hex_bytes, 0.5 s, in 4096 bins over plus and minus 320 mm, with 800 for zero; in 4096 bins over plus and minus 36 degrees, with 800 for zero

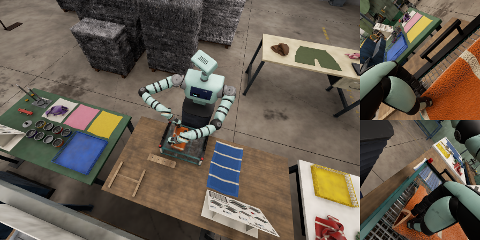R 9 1125 644, 0 100 0, 95 0 -30, 4, tips 11 24 105, 17 40 105, 1 43 106. L -40 1124 479, 0 100 0, 98 0 -19, 4, tips 12 -27 104, 14 -44 105, 4 -44 104. Base. Camera 2125, 2 85 53, 100 -2 0

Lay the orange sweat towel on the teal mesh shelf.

7FF731875800800800FFF8008008008008008008008008008177358727F880675BFFF800800800800800800800800800800800800
